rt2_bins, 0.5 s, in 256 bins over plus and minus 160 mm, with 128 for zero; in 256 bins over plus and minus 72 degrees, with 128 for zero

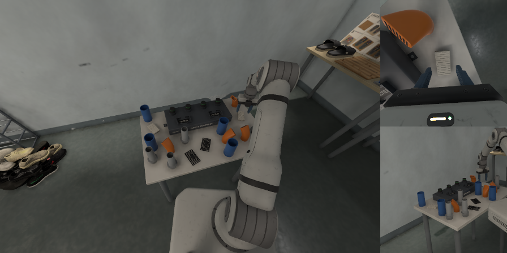R 697 -153 60, -1 0 -100, -8 -100 0, 61. Base. Camera -1 155 753, 62 4 -79, 6 -100 0

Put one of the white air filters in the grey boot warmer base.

0 128 128 91 128 128 128 113 128 128 128
